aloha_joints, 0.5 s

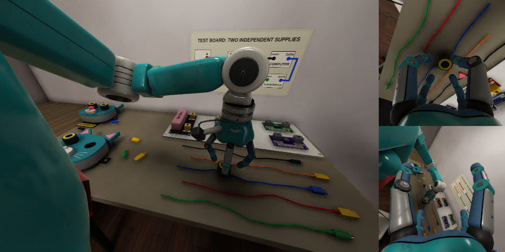R joints 37 57 -3 139 117 -53 83, 289 -112 453, 1 98 -18, 99 -4 -11, 126, tips 0 -73 123, 72 0 123, 0 72 123, -72 0 123. L joints 42 37 -52 113 58 -101 5, 370 165 64, -1 -1 -100, -43 90 -1, 48, tips 0 31 123, 31 0 123, 0 -31 124, -31 0 123. Torso joints 542. Base. Head 46 31. Camera 139 64 309, 60 61 -52, 72 -70 0
[0.735, 0.653, -0.916, 1.972, 1.008, -1.761, 0.086, 0.38, 0.000, 0.031, 0.123, 0.031, 0.000, 0.123, 0.000, -0.031, 0.124, -0.031, 0.000, 0.123, 0.638, 0.989, -0.059, 2.423, 2.047, -0.920, 1.441, 1.00, 0.000, -0.073, 0.123, 0.072, 0.000, 0.123, 0.000, 0.072, 0.123, -0.072, 0.000, 0.123, 0.542, 0.000, 0.000, 0.000, 0.799, 0.546]

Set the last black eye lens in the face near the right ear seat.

[0.711, 0.657, -0.943, 1.931, 0.962, -1.713, 0.052, 0.38, 0.000, 0.031, 0.124, 0.031, 0.000, 0.123, 0.000, -0.031, 0.124, -0.031, 0.000, 0.124, 0.637, 0.989, -0.058, 2.423, 2.048, -0.921, 1.441, 1.00, 0.000, -0.073, 0.123, 0.072, 0.000, 0.123, 0.000, 0.072, 0.123, -0.072, 0.000, 0.123, 0.542, 0.000, 0.000, 0.000, 0.801, 0.546]
